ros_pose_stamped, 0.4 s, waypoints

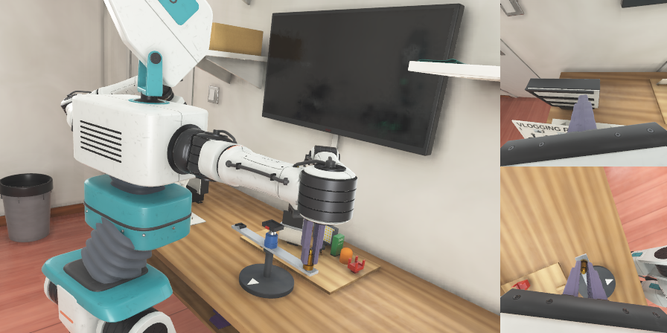R 256 -409 145, 0 0 -100, -73 68 0, 15. L 507 318 330, 67 2 -74, 0 -100 -3, 0. Base. Camera -539 -774 600, 78 57 -26, 60 -79 9
right_pose: {position: {x: 0.2557, y: -0.4095, z: 0.1449}, orientation: {x: 0.400, y: -0.917, z: 0.002, w: 0.000}}
right_gripper: {position: 0.0148}
left_pose: {position: {x: 0.5066, y: 0.3182, z: 0.3302}, orientation: {x: -0.934, y: 0.005, z: -0.358, w: 0.012}}
left_gripper: {position: 0.0000}
base: {forward: 0.0000, left: 0.0000, turn_left: 0.000}

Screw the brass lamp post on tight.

right_pose: {position: {x: 0.2556, y: -0.4094, z: 0.1449}, orientation: {x: 0.400, y: -0.916, z: 0.006, w: -0.003}}
right_gripper: {position: 0.0338}
left_pose: {position: {x: 0.5067, y: 0.3181, z: 0.3301}, orientation: {x: -0.934, y: 0.005, z: -0.358, w: 0.012}}
